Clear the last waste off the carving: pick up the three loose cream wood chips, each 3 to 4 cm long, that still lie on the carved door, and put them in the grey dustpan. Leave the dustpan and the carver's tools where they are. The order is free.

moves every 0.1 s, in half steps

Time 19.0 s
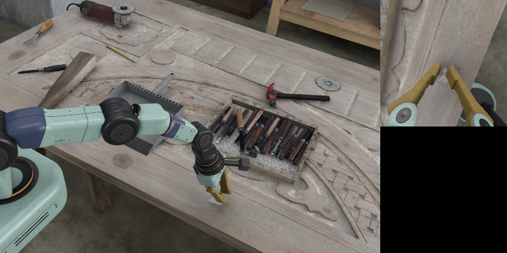C543 R538704400537593499460515409013e475625384

R494504500491500494500
R487508501485502486500
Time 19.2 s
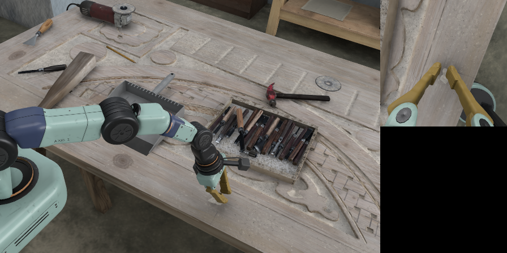C543 R538704400539592497460513409013e474624384

R489510503485502486500
R491510504490500491500
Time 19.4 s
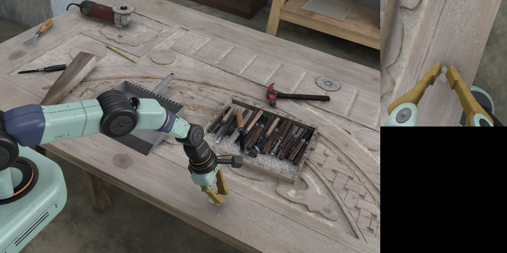C543 R536705400544589491460511409013e473623387

R496512501495500495500
R498512501497500497500
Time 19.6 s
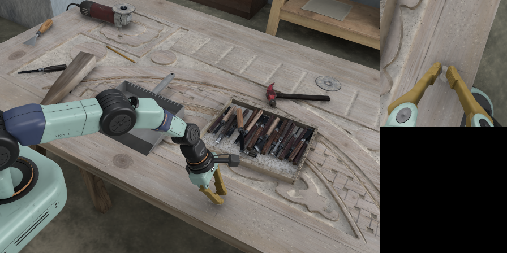C543 R536706401546588490461510409013e473624388

R498514499
R498512499
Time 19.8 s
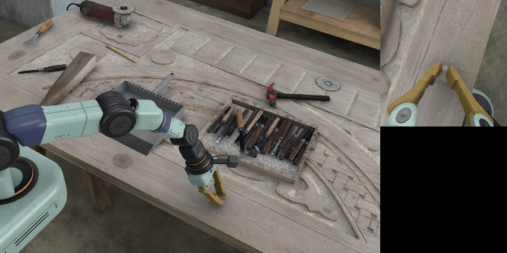C543 R536708401546588489461509408013e472625388

R497508495
R496508491
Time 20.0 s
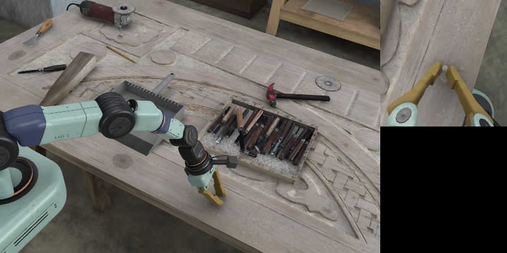C543 R536708401547588489461509408013e472625388

R494508486
R494508486500500500488
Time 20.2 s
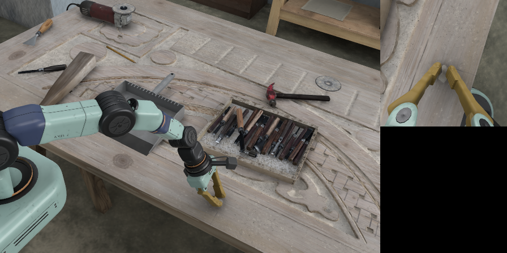C543 R535708399546588489461509408013e473624388

R498504491
hold
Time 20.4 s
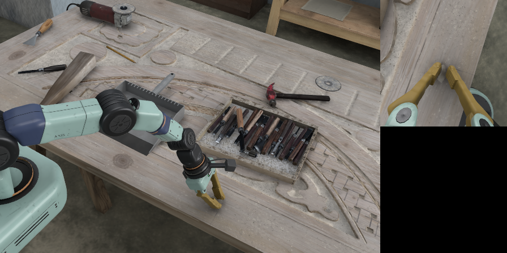C543 R535709399547588489461509408013e473623388

hold
hold
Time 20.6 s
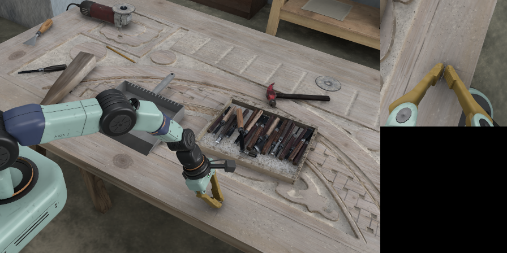C543 R534709398547588489461509408003e473623388

hold
R500498500
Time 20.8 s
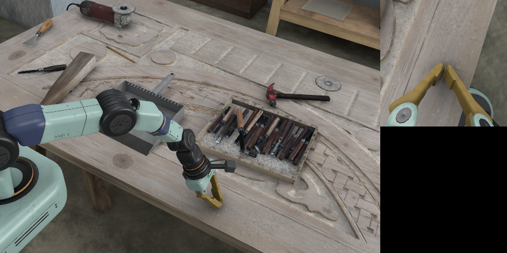C543 R534709398547588489461509408002e473623388

R500488500
R500476500
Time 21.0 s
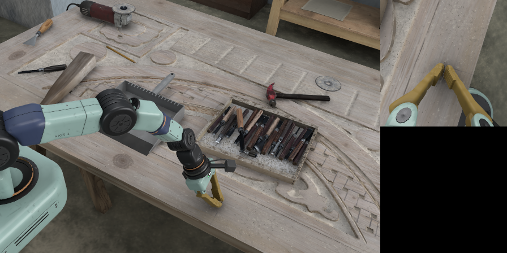C543 R534708398547588489461509408002e473622388

R500466500
R500462500
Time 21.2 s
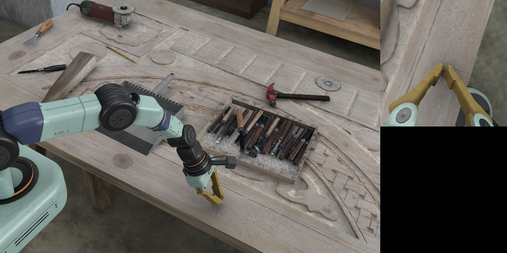C543 R534704398547588489461509408002e473619387

R500474500
hold
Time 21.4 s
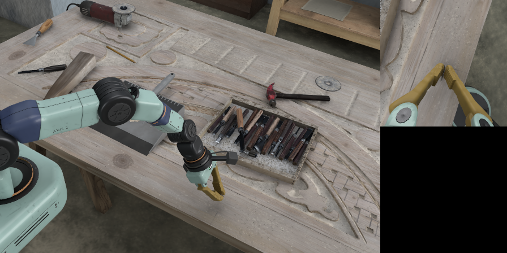C543 R534701398547588489461509408002e473616387

hold
R500500500
hold
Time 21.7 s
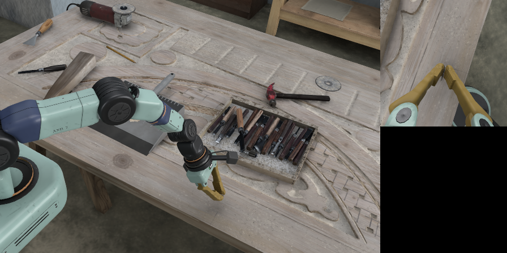C543 R534701398547588489461509408002e473616387

R496490505502498501500
R489474516504494501500
